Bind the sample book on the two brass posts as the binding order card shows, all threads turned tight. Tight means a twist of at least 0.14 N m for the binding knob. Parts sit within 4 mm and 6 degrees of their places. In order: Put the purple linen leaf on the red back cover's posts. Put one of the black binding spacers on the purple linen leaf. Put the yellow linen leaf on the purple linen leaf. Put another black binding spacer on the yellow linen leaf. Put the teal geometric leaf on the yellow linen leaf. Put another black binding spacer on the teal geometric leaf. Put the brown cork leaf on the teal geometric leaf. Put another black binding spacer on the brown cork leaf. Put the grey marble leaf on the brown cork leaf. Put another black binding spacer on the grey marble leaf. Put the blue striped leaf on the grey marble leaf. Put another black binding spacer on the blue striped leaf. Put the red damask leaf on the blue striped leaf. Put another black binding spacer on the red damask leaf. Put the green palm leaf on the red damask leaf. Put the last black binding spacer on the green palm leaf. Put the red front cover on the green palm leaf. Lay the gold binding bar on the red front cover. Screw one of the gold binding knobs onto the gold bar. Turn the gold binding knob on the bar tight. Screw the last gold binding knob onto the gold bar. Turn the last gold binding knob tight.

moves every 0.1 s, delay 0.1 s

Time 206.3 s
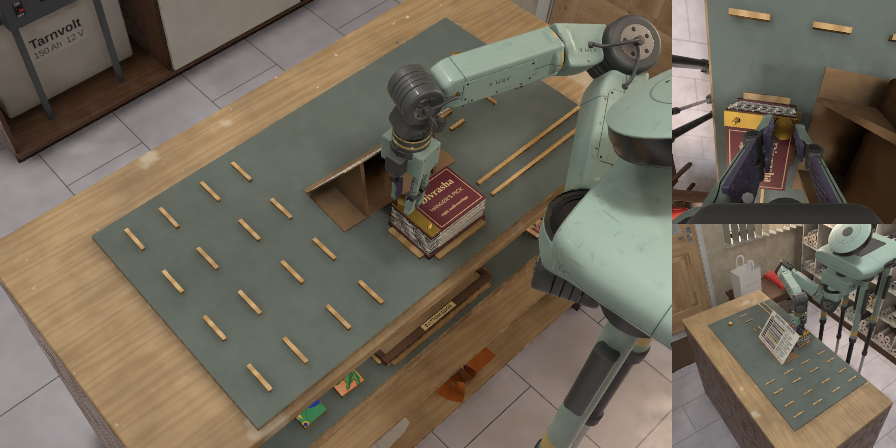C553 R530774473500600500427500569025e615718502

hold
R498500500500500500510
R498500500500500500508
hold
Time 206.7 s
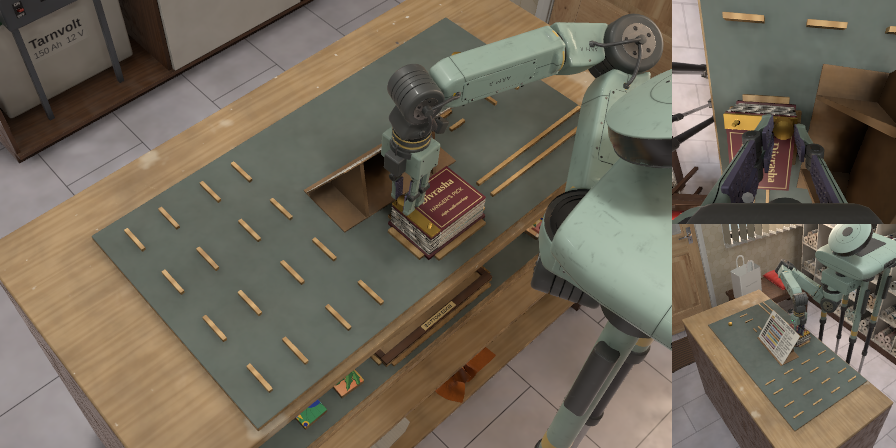C553 R529774473500600501429500571029e615717501

hold
R500500500500498500500
R500500500500489500500
R500500500500477500500
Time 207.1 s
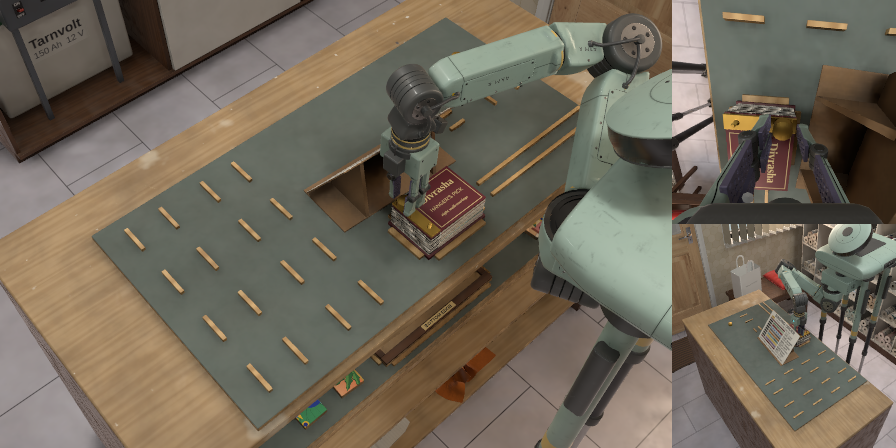C553 R529774473500600501428500569033e615717501

R500500500500464500500e494523513
R500500499500456500500
R500500499500452500500
R500500499500453500500
